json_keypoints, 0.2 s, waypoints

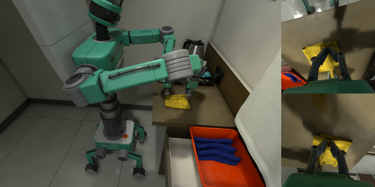R 525 8 810, -9 -6 -99, 0 -100 6, 7. L 401 19 811, 14 0 -99, 1 100 0, 4. Base. Camera 287 -686 1400, -7 76 -64, 100 8 -1
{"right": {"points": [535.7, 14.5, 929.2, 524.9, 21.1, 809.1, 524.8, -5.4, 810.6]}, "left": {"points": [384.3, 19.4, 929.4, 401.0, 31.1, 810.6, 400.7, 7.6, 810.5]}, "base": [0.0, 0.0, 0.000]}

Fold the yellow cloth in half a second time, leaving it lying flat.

{"right": {"points": [536.4, 14.7, 934.6, 525.1, 21.1, 814.6, 525.0, -4.8, 816.0]}, "left": {"points": [384.6, 19.6, 929.6, 401.2, 29.0, 810.7, 400.9, 9.0, 810.7]}, "base": [0.6, 0.2, 0.000]}
